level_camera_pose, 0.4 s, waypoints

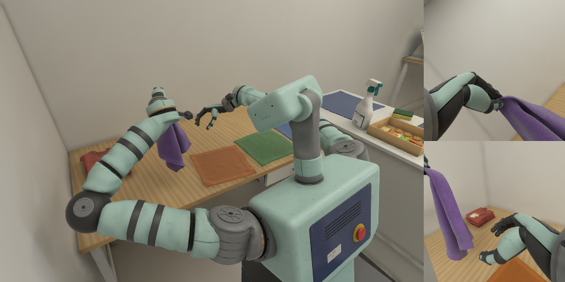R -56 495 878, -50 66 -56, -74 0 67, 46, tips 12 10 104, 18 69 105, 4 68 105. L -190 352 776, -22 71 67, 23 71 -67, 0, tips 13 -31 105, 18 -43 106, 6 -43 104. Base. Camera 1523, -2 55 84, 100 4 0
R486624469450566444426500567046t500500500i500500500m500500500 L452588444478571567523571433000t500500500i500500500m500500500 B500500500

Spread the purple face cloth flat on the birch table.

R479628464447562442426500568046 L452588444478571567523570433000t504465481i496525486m499508495
